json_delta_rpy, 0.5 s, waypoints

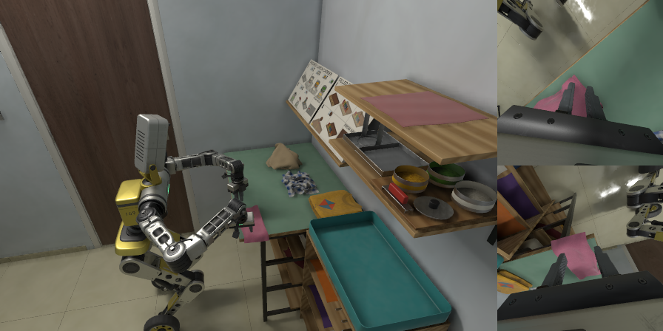R 453 -259 883, 14 32 -94, -98 16 -10, 52. L 465 16 840, 0 -6 -100, 80 59 -4, 21. Base. Camera 359 -1208 1826, 12 84 -53, 99 -17 -5

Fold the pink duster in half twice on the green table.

{"right": {"position": {"x": 12.3, "y": -14.4, "z": -18.7}, "rotation": {"roll": 14.7, "pitch": 11.2, "yaw": -11.4}, "grip": 0.50}, "left": {"position": {"x": 8.0, "y": 2.0, "z": -6.2}, "rotation": {"roll": 0.3, "pitch": 0.4, "yaw": 11.1}, "grip": 0.16}, "base": {"forward": 0.2, "left": 0.0, "turn_left": 0.0}}
